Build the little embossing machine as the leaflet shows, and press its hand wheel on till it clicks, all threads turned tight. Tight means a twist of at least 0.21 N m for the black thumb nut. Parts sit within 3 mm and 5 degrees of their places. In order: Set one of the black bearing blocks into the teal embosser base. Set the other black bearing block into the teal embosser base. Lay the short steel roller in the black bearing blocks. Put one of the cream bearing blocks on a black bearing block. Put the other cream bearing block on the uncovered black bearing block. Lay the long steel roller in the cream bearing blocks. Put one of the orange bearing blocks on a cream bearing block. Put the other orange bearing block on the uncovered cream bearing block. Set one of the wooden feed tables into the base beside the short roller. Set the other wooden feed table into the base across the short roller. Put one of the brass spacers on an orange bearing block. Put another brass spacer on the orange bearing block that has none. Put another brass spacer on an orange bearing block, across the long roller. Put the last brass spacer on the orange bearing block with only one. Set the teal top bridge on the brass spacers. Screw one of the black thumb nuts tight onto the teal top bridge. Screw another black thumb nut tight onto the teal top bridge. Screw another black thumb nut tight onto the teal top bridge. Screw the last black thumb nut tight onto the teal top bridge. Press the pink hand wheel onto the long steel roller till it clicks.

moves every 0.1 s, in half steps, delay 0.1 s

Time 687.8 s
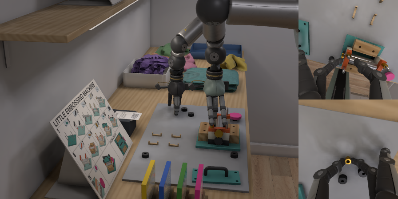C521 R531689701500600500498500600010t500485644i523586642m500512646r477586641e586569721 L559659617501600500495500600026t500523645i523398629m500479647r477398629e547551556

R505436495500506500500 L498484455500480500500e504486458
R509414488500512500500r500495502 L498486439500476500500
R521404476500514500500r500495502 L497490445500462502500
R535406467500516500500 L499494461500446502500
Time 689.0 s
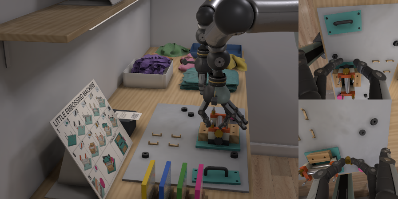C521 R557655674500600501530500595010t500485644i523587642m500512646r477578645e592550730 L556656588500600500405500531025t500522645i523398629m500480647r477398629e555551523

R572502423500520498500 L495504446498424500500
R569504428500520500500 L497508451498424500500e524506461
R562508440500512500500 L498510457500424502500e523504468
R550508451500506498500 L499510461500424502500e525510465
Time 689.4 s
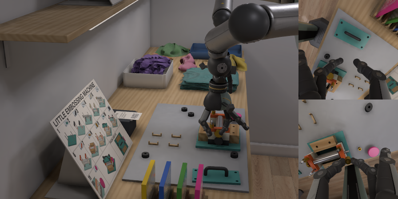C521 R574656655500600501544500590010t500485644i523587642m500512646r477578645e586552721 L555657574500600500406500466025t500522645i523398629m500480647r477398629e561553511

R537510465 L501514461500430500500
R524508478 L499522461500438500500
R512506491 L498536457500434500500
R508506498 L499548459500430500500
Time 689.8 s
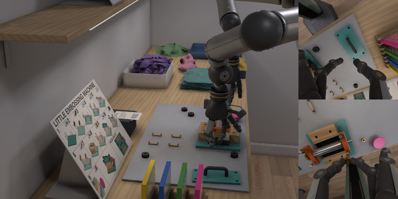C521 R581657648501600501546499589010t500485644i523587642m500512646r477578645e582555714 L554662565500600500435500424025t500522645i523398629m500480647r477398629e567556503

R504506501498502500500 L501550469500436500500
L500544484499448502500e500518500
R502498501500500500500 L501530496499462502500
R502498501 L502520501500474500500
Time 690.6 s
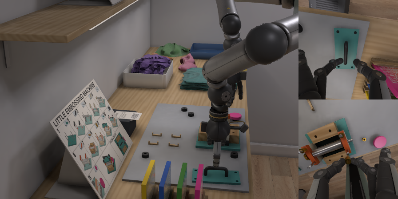C521 R581659648501600500546499589010t500485644i523587642m500512646r477578645e581556714 L554675559500600499486499401025t500522645i523398629m500480647r477398629e570564500

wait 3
R503500503
L501498504
hold
hold
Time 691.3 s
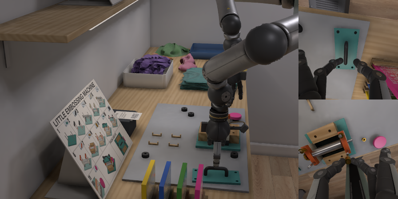C521 R581659648501600500546499589010t500485644i523587642m500512646r477578645e581556714 L554675559500600499485499401025t500522645i523398629m500480647r477398629e570564500

hold
R500500502
R499502502
R497504505
R497506505
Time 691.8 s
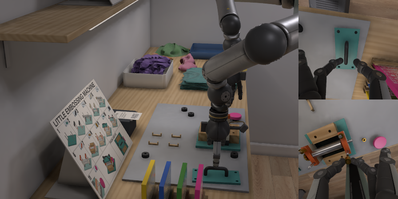C521 R581659648501600500546499589010t500485644i523587642m500512646r477578645e581556714 L554675559500600499485499401025t500522645i523398629m500480647r477398629e570564501

R497508503
R499508502
R500508502
R502508501
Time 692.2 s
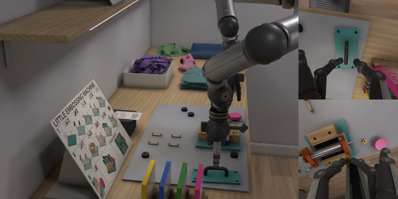C521 R580661649501600500546499589010t500485644i523587642m500512646r477578645e582557714 L554675559500600499485499401025t500522645i523398629m500480647r477398629e570564501

R502510501
R502510501
R502510501
R502510501
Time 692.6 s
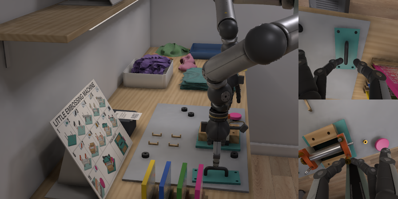C521 R579663649501600500546499589010t500485644i523587642m500512646r477578645e581559714 L554675559500600499485499401025t500522645i523398629m500480647r477398629e570564500

R502508501
R502508501
R502510501
R502510501
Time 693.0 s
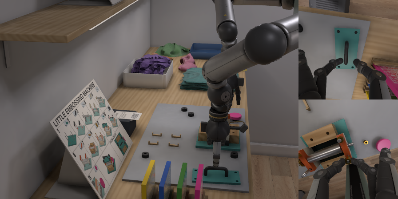C521 R579665649501600500546499589010t500485644i523587642m500512646r477578645e581561714 L554675559500600499485499401025t500522645i523398629m500480647r477398629e570564500

R504508501
R504508501
R502508501
R502508501
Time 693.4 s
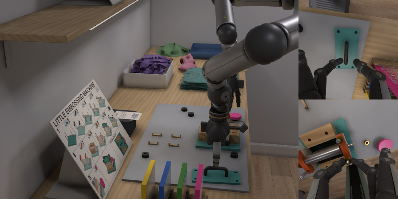C521 R580668649501600500546499589010t500485644i523587642m500512646r477578645e581562714 L554675559500600499485499401025t500522645i523398629m500480647r477398629e570564500

R502506501
hold
hold
Rt500506498m500491497
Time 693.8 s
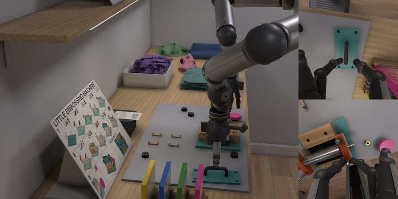C521 R580669649501600500546499589010t500485644i523587642m500512646r477578645e581563714 L554675559500600499485499401025t500522645i523398629m500480647r477398629e570564501

Rt500502499i500501500m500497499
Rt500499500m500501500
hold
Rt500499500m500501500
Rt500499500i500498501
Rt500497500m500503500
Rt500493500i500505497m500506500r500508496
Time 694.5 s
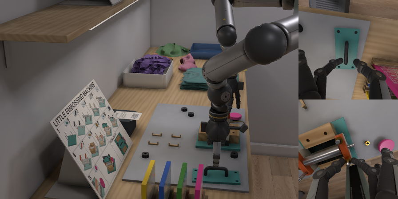C521 R580669649501600500546499589014t500483644i523586642m500515647r477578645e581563714 L554675559500600499485499401025t500522645i523398629m500480647r477398629e570564501

Rt500494500i500511492r500514492
Rt500497500i500511492r500514492
Rm500502500r500513492
Ri500505496r500510493
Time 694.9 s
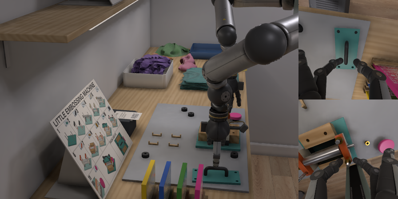C521 R580669649501600500546499589025t500478645i523593637m500520647r477590638e581563714 L554675559500600499485499401025t500522645i523398629m500480647r477398629e570564501

Ri500504497r500508494
Ri500504497r500507494
R502496501i500508493r500505496
R502484501
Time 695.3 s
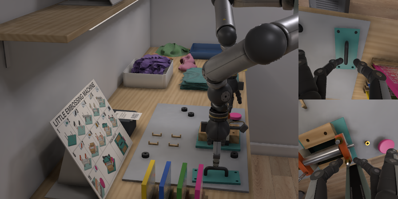C521 R580669649501600500546499589025t500478645i523596635m500521647r477599632e581563714 L554675559500600499485499401025t500522645i523398629m500480647r477398629e570564501

R502466501t500499500i500504497m500501500
R503444503500494500500i500504496
R504428507500488500500
R508438525500480500500m500501500e515448521
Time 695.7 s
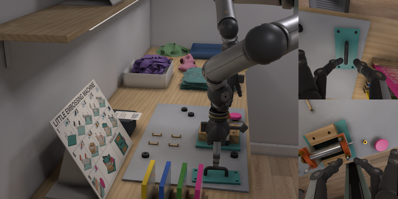C521 R580660649501600500543500590026t500477645i523601631m500521647r477602629e582559715 L554675559500600499485499401025t500522645i523398629m500480647r477398629e570564500

R512460542500474500500
R514486560500470500500
R516506568500466500500
R514532558500464500500
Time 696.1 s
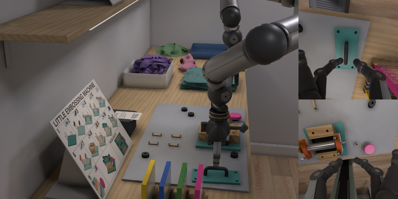C521 R582653659500600500524500597027t500477645i523603629m500522647r477602629e587550723 L554675559500600499485499401025t500522645i523398629m500480647r477398629e570564500

R512554540500466500500
R506568527500464500500
R504574518498464500500
R505574511498466500500e501542498 L502498500
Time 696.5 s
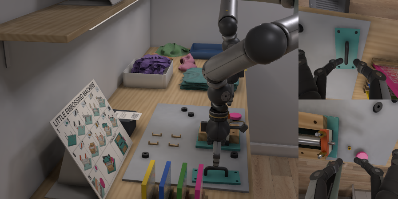C521 R583666667500600500497500600028t500477645i523603629m500522647r477602629e592557730 L554675559500600499485499401025t500522645i523398629m500480647r477398629e570564500

R506570507500468500500
R503556503500476502500
R502540501500484502500
R502524501500490500500
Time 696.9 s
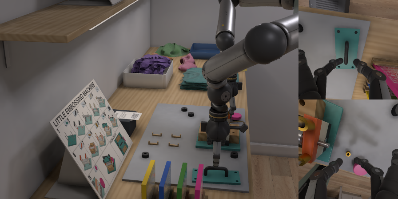C521 R584679669500600500477500597028t500477645i523603629m500522647r477602629e592565729 L554675559500600499486499401025t500522645i523398629m500480647r477398629e570564501

R502514501498494500500
R502506501
hold
R502500500
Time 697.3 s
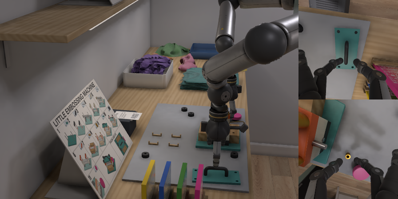C521 R584683669500600500472500596028t500477645i523603629m500522647r477602629e592568729 L554675559500600499485499401025t500522645i523398629m500480647r477398629e570564501

hold
R502498500
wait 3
R504506501
R504514501
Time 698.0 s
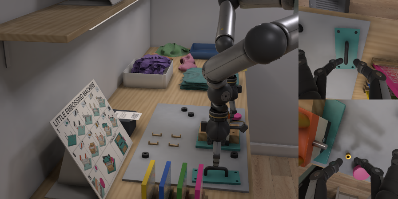C521 R584683669500600500472500596028t500477645i523603629m500522647r477602629e592568729 L554675559500600499485499401025t500522645i523398629m500480647r477398629e570564501

R504520501
R502522501
R502520501
R502514501
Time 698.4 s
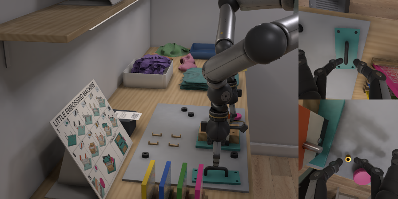C521 R584688669500600500472500596028t500477645i523603629m500522647r477602629e592571729 L554675559500600499485499401025t500522645i523398629m500480647r477398629e570564501

hold
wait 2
R502500501
hold
R502502500
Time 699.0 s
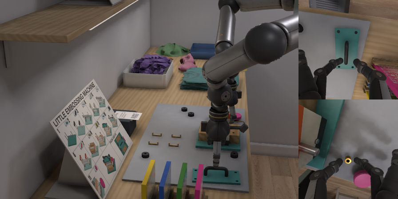C521 R584689669500600500472500596028t500477645i523603629m500522647r477602629e592572728 L554675559500600499485499401025t500522645i523398629m500480647r477398629e570564501

hold
Rt500503500m500496500
R502500501t500504500m500495500
Rt500504500
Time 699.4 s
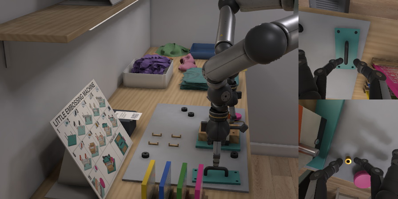C521 R584689669500600500472500596027t500477645i523603629m500522647r477602629e592572728 L554675559500600499485499401025t500522645i523398629m500480647r477398629e570564501

Rt500504500m500495500
Rt500504500m500495500
Rt500504500m500495500
Rt500504500m500495500
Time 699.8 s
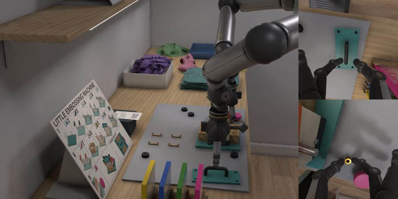C521 R584689669500600500472500596016t500482645i523603629m500516647r477602629e592572728 L554675559500600499485499401025t500522645i523398629m500480647r477398629e570564501

Rt500504500m500495500
Rt500501500i500500501m500497499
Rt500504499i500497503m500492497r500497503
Rt500507497i500494505m500488494r500494505
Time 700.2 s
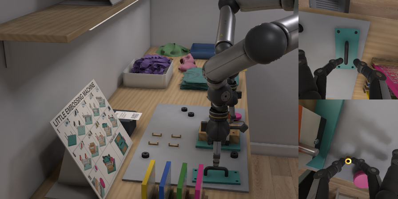C521 R584689669500600500472500596012t500484645i523603629m500514647r477602629e592572728 L554675559500600499485499401025t500522645i523398629m500480647r477398629e570564501

Ri500494505m500489495r500494505
Rt500505498i500494505m500491497r500494505
Rt500502499i500494505m500496499r500494505
Ri500493505r500493505
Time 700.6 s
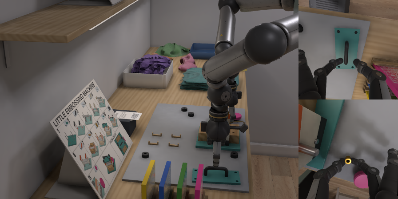C521 R584689669500600500472500596011t500484645i523596634m500513646r477596635e592572728 L554675559500600499485499401025t500522645i523398629m500480647r477398629e570564501

Rr500496503
Ri500497502r500499500
R502492501i500498501r500499500
R502480500
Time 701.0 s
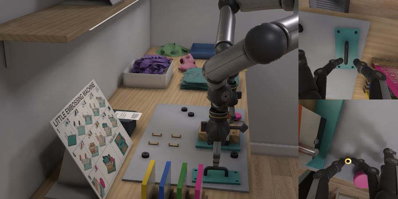C521 R584689669500600500472500596012t500484645i523590639m500513646r477591638e592572728 L554675559500600499485499401025t500522645i523398629m500480647r477398629e570564501

R501458498i500498501r500497502
R501432496500504500500
R500412490502506500500
R499406478502508500500
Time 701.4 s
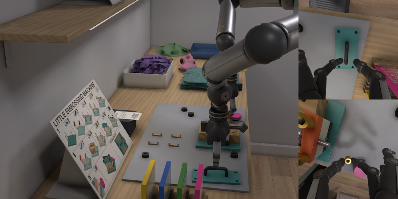C521 R584678668500600500474500597012t500484645i523588640m500513646r477589640e592567730 L554675559500600499485499401025t500522645i523398629m500480647r477398629e570564501

R495408460500510500500t500504498i500498501m500494497r500498501
R492420442500510500500t500505498i500496502m500492497r500497502
R488436425502510500500t500506498i500494503m500491496r500496502e455460431
R486456413502510500500t500506498i500493504m500490496r500495503e450470417
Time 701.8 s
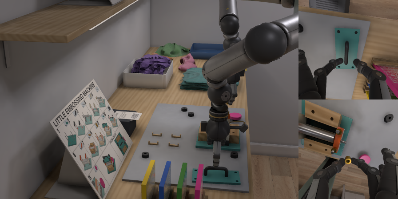C521 R582659658499600500481500598011t500484644i523586641m500513646r477586641e588556725 L554675559500600499485499401025t500522645i523398629m500480647r477398629e570564501

R484476405500510500500t500507498i500494503m500489496
R482490399500510500500t500504499m500493498r500496502
R485500401500510500500t500502499i500501500m500496499r500499500e464506400
R485500403500510500500i500504498r500502499e471486396
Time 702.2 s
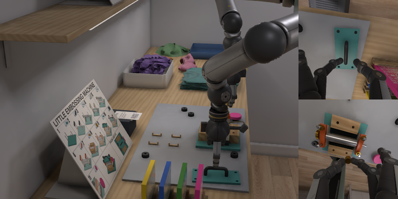C521 R578655636500600501489499599011t500484644i523580644m500513646r477581644e578552705 L554675559500600499486499401025t500522645i523398629m500480647r477398629e569563501

R488504413500510500500i500506497r500505497e480488406
R490506432i500505497r500505497e488504433
R493508452e493510452
R495508470
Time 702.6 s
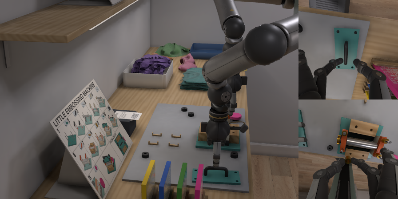C521 R575656619501600501494499600012t500484644i523585641m500513646r477585641e573551685 L554675559500600499485500401025t500522645i523398629m500480647r477398629e570564501

R499510486t500503499i500502499r500502499
R501510494498502500500
hold
hold
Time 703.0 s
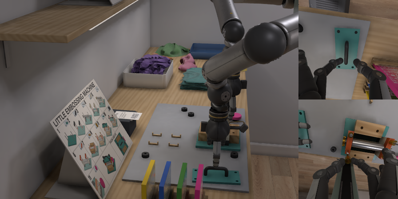C521 R574659615501600500495500600012t500484644i523588640m500513646r477588640e572553681 L554675559500600499485499401025t500522645i523398629m500480647r477398629e569563501

hold
hold
R502500501
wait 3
R502500501
R500502502
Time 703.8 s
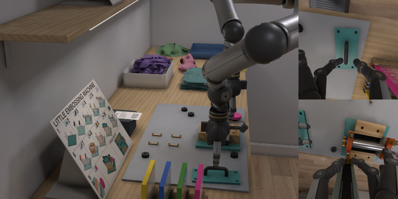C521 R574659615500600500495500600012t500484644i523588640m500513646r477588640e572553681 L554675559500600499485499401025t500522645i523398629m500480647r477398629e570563501

R498506500
R496506501
R497506503
R500508502
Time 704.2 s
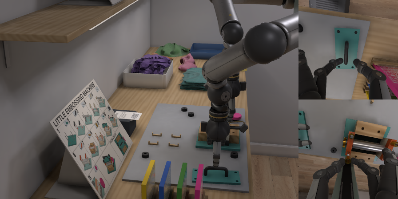C521 R573660615500600500495500600012t500484644i523588640m500513646r477588640e572554680 L554675559500600499485499401025t500522645i523398629m500480647r477398629e570563501

R502510501
R502508501
R502508501
R502508501
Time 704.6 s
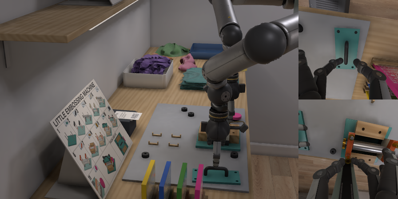C521 R573662615501600500495500600012t500484644i523588640m500513646r477588640e572556680 L554675559500600499485499401025t500522645i523398629m500480647r477398629e570563501

R502508501
R502508501
R502510501
R502510501
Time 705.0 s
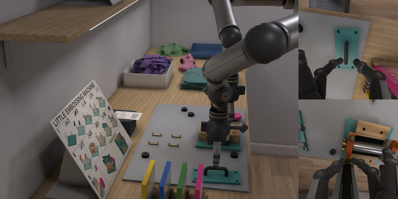C521 R573664615500600500495500600012t500484644i523588640m500513646r477588640e572557680 L554675559500600499485499401025t500522645i523398629m500480647r477398629e570563501

R502508501
R502508501
R502508501
R502508501
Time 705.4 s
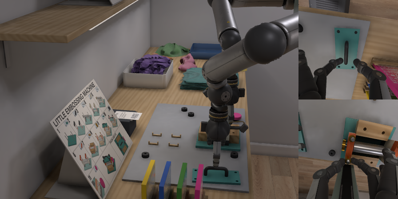C521 R573667615501600500495500600012t500484644i523588640m500513646r477588640e572559679 L554675559500600499485499401025t500522645i523398629m500480647r477398629e570563501

R502508501
R502508501
hold
hold
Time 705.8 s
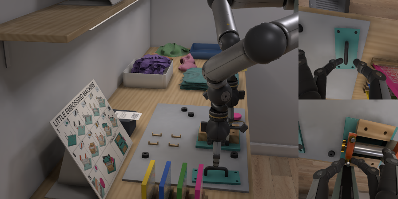C521 R573669615500600500495500600012t500484644i523588640m500513646r477588640e572560679 L554675559500600499485499401025t500522645i523398629m500480647r477398629e570563501

hold
R502500501t500502500m500497499 L507502504500498502500
Rt500499500m500499500 L512510507500496502500
Rm500501500 L512518507500496500500
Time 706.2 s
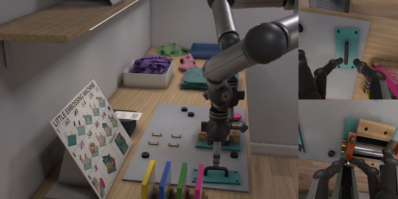C521 R573669615500600500495500600012t500484644i523588640m500513646r477588640e572560679 L554676559500600500486499401025t500522645i523398629m500480647r477398629e570564501

L508526506
Rt500499500m500501500 L503524505
R502498501t500498500m500502500 L505518503t500499500m500502500
R502488501t500495500i500501499m500505500r500501499 L502512501t500496500m500506500
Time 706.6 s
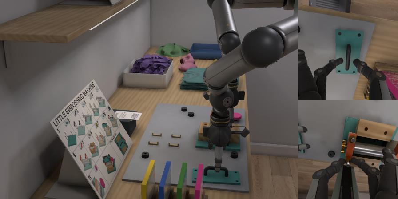C521 R573669615500600500495500600014t500482644i523588640m500514647r477588640e572560679 L556681560500600499488499401025t500522645i523398629m500480647r477398629e568567503

R504478501t500495500i500508495m500506500r500507495 L502506501
R502468501i500511492r500511493 L502502501t500496500m500506500
R502462501t500498500i500511492r500511492 Lt500496500m500506499
R502468501i500507494r500508494 Lt500496501m500506500
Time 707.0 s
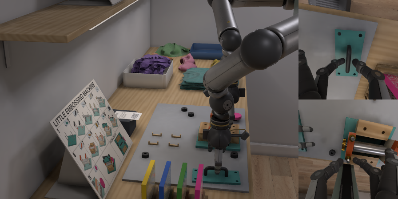C521 R573665615500600500495500600024t500478645i523594636m500520647r477594636e572558680 L556683560500600499488499401016t500519645i523398629m500485647r477398629e568568503

R502478501i500505496r500505496 Lt500496500m500505500
R500488502 Lt500495500m500500499
R502496501 Lt500499500m500502499
Lt500493497i500502502m500513494r500502502
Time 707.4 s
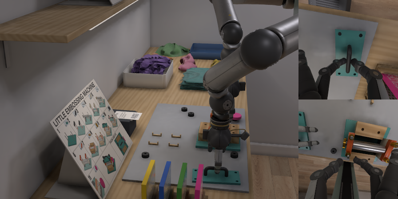C521 R573660615500600500495500600026t500477645i523602629m500521647r477602630e572554680 L556683560500600499488499401009t500515645i523398629m500488647r477398629e568568503

Lt500487494i500505504m500524489r500505504
Lt500482491i500506505m500530484r500506505
Li500506505r500506505
R503498503 L502494501i500506505r500506505
